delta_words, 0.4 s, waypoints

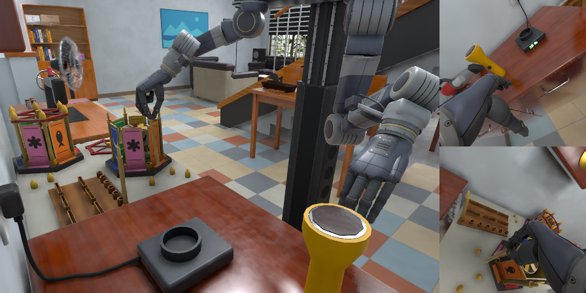R -212 216 813, -4 100 -1, -94 -4 -33, 0, tips 15 40 124, 24 51 125, 6 55 125, -10 41 62, -22 39 57. L 267 287 432, 0 100 0, 78 0 63, 96, tips 15 12 123, 21 -106 124, 4 -106 125, -13 -107 122, -28 -104 102. Base. Camera 1181, 0 37 93, 100 -1 0

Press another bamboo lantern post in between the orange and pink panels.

R down 3 away 3 tipaway 0 open 1t501503500i500499500m500499499r500500500l501500500 L right 0 B500500500
